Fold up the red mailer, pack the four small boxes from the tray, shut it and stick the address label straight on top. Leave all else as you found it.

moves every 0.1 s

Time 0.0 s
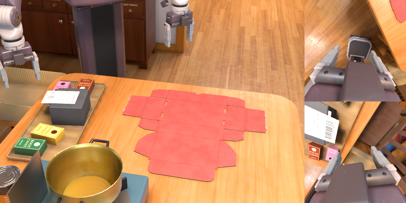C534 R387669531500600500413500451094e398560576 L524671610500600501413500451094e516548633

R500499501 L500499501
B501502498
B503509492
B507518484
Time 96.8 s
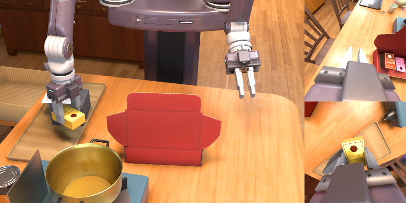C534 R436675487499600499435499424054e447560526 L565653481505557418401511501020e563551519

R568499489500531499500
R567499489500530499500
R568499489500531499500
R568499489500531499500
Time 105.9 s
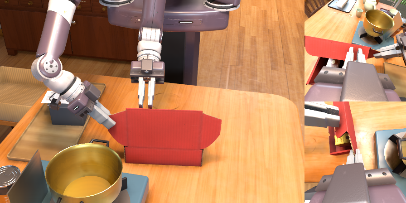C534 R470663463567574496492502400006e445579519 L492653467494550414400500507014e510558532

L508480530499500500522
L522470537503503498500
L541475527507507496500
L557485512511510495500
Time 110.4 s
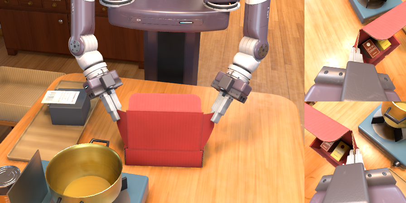C534 R474663469539574445420499441006e455556528 L538663466454574451427501569002e564554515

R514500508501538499500 L485502510501463501500e454496503
R514499506501538500500 L485502508501463501500
R514499503500539500500 L485502505501463500500
R513499503498537500500 L485503506499464501500
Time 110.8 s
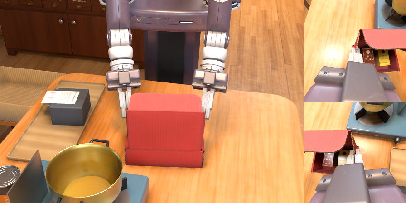C534 R480663471505575434400500492006e474554531 L533663469487574433402501519002e543552518

R509503509488524500500 L490507511490477503500
R505508514478510501500 L495512516480492503500
R503511517472502502500 L500515518475499502500
R503512517471500502500 L500516517473500502500
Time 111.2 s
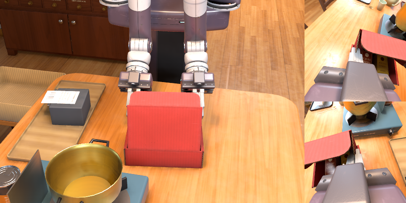C534 R482667476489556418401502514006e487566531 L531667475500554416400498499002e528567518

R502514515471499502500 L500517515473500502500
R502514514472499502500 L500517514474501501500
R502508510482499502500e511547498 L500511510483501500500
R501502505e505519497
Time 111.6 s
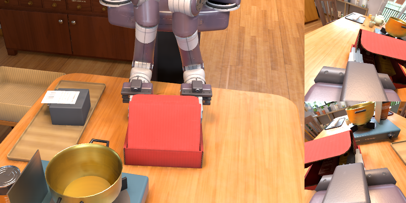C534 R482672481488526404401504513006e493591530 L531673479498525403400496501002e521594519

R501498501498500500500e501504498
Re500501500
hold
L500499501500500500522
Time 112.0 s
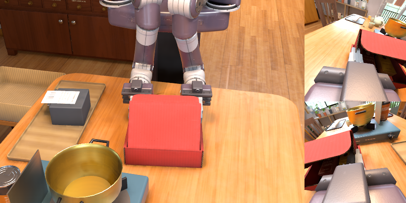C534 R483673481488523403401504513006e493591530 L531673480498523403400496501002e521595519

L501499502
L503498505500501499500
L505497517502508494500
L508494529506515488520
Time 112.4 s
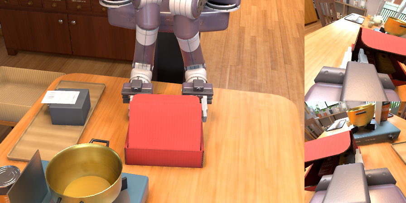C534 R483672481489523403401504513006e493591530 L532673483495524403400499505024e523595518

L516485531511519483500
R500500502499500501500 L522475526515520480500
R500502503496498502500 L514468517513520476500
R499505504493497503500 L500467509509520473500
